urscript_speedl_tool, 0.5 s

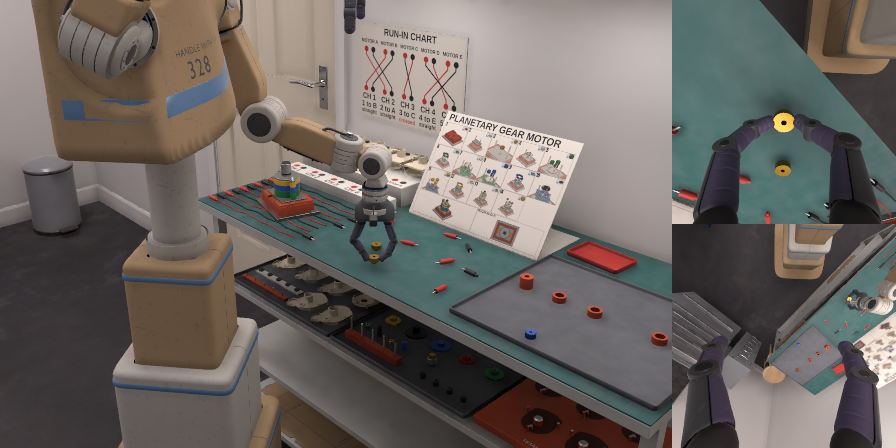R 29 170 1196, 0 100 0, 14 0 99, 126, tips 0 -74 146, 0 74 147. L 82 779 1594, 0 100 0, -100 0 5, 19, tips 0 18 145, 0 -18 145. Base. Camera 809, 0 40 92, 100 1 0

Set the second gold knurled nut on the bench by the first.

speedl(in_tool([0.000, 0.000, 0.000, 0.00, 0.00, 0.00]), a=5) # right
rq_move(0) # right
set_thumb([0.000, 0.000, 0.000]) # right
set_index([0.000, 0.000, 0.000]) # right
speedl(in_tool([-0.001, 0.001, 0.026, 0.00, 0.00, 0.00]), a=5) # left
rq_move(246) # left
set_thumb([0.000, 0.000, 0.000]) # left
set_index([0.000, 0.000, 0.000]) # left
set_base([0.000, 0.000, 0.000])
